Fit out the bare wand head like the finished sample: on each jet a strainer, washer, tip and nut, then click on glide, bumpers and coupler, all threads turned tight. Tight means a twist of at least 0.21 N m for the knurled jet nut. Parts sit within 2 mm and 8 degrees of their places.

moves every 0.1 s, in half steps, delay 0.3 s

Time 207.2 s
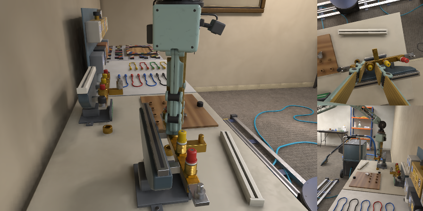C523 R515555365500600500487500401039e611412401

R500500500500500500500
hold
R500500500500500500483
hold
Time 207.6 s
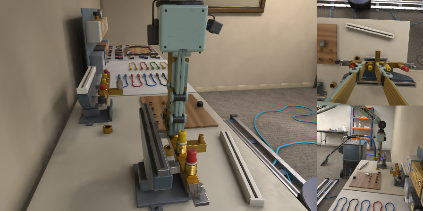C523 R515555365500600500505500400039e611412401

hold
hold
hold
hold
R500500500500502500500
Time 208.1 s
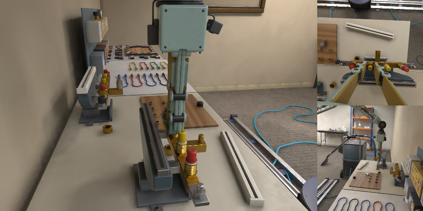C523 R515555365500600500505500400030e611412401

R500500500500524500500
R500500500500556500500
R500500500500578500500
R500500500500584500500
R500500500500584500500
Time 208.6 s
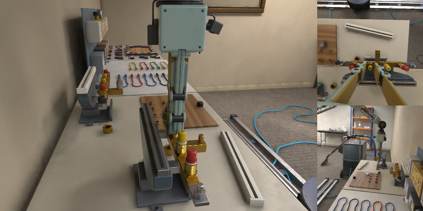C523 R515555365500600500499500400030e611412401

R500500500500584500500
R500500500500582500500
R500500500500582500500
R500500500500584500500
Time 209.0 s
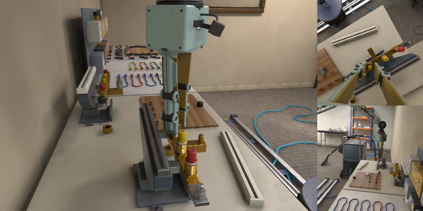C523 R515555365500600500444500417030e611412401

R502500500500584500500
R502500500500584500500
R502500500500582500500
R502500500500582500500
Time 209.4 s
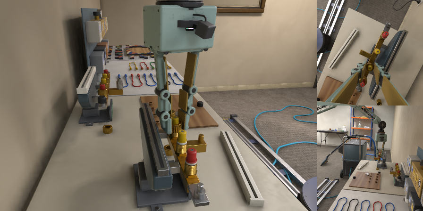C523 R515555365500600500407500464030e611412401

R502500500500584500500
R502500500500584500500
R502500500500584500500
R502500500500584500500
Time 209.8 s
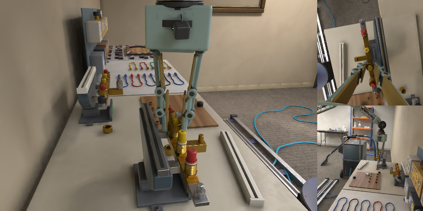C523 R515555365500600500403500524030e611412401

R502500500500584500500
R502500500500582500500
R502500500500582498500
R502500500500584498500
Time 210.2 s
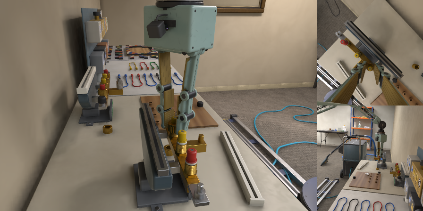C523 R515555365500600500434500576030e611412401

R502500500500584500500
R502500500500584500500
R502500498500584500500
R502500498500582498500
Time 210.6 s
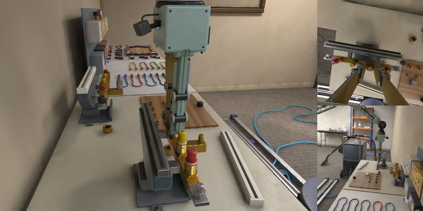C523 R515555365500600500489500599030e611413401

R502500498500582498500
R502500500500584498500
R502500500500584500500
R502500498500584500500
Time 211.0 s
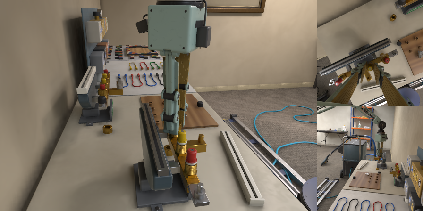C523 R515555365500600500548500588030e611412401

R502500498500582500500
R502500498500582500500
R502500498500582500500
R502500498500584500500
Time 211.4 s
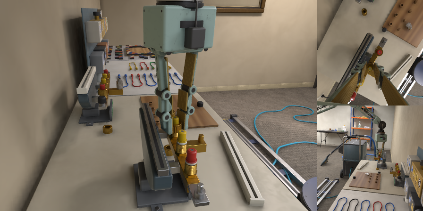C523 R515555365500600500590500544030e611412401

R502500498500584500500
R500500498500584500500
R500500498500584500500
R500500498500580500500
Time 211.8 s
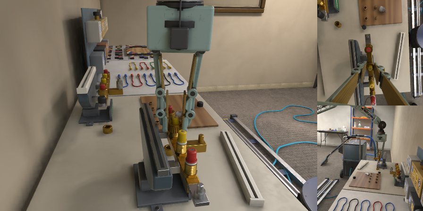C523 R515556365500600500599500485030e611412401

R500500498500568500500
R500500498500552500500
R500500500500528500500
hold
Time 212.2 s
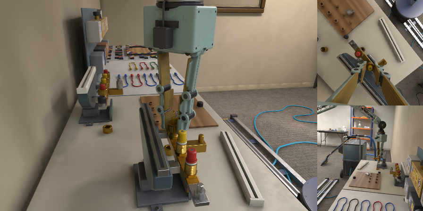C523 R515556365500600500573500432030e611412401

hold
R500500498500498500510
R500500498500500500509
hold
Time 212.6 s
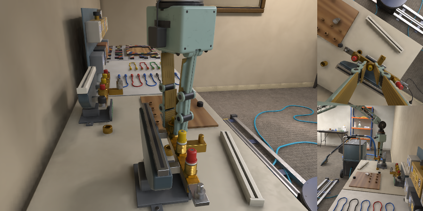C523 R515556365500600500554500416030e611413401

hold
R500500500500496500500
R500500502498472500500
R500500500498440500500
R500500500500420500500
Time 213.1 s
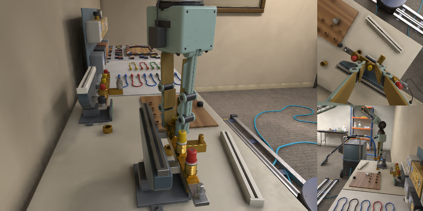C523 R515556365500600500554500416039e611413401

R500500500500414500500
R500500500500414500500
R500500502500416500500
R500500500500416500500
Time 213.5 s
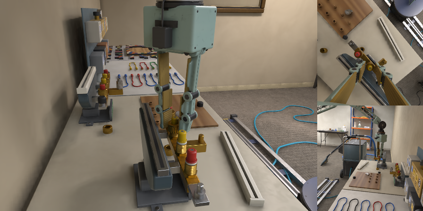C523 R515556365500600500581500441039e611412401

R500500500500414500500
R500500500500416500500
R500500500500416500500
R500500500500416500500
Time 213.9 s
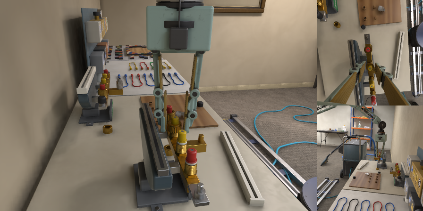C523 R515556365500600500600500499039e611413401

R500500500500416500500
R500500500500416500500
R500500500500414500500
R500500500500414500500
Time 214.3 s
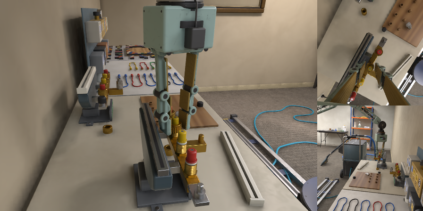C523 R515556365500600500582500557039e611413401

R500500500500416500500
R500500500500416500500
R500500500500416500500
R500500500500416500500
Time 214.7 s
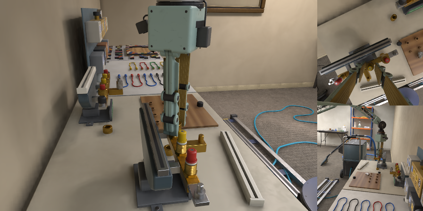C523 R515556365500600500533500594039e611412401

R500500500500416500500
R500500500500416500500
R500500500500416500500
R500500500500414500500
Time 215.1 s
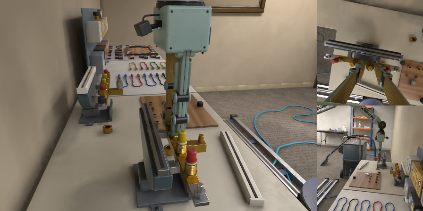C523 R515556365500600500473500596039e611412401

R500500500500416500500
R500500500500416500500
R500500500500416500500
R500500500500416500500
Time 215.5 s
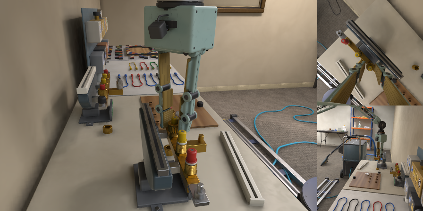C523 R515556365500600500422500562039e611412401

R500500500500416500500
R500500500500414500500
R500500500500414500500
R500500500500416500500
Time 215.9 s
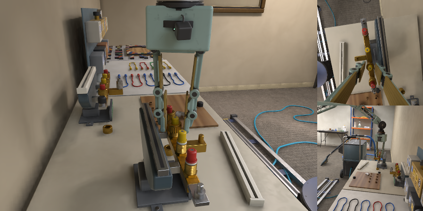C523 R515555365500600500400500506039e611412401

R500500500500416500500
R500500500500420500500
R500500500500430500500
R500500500500448500500
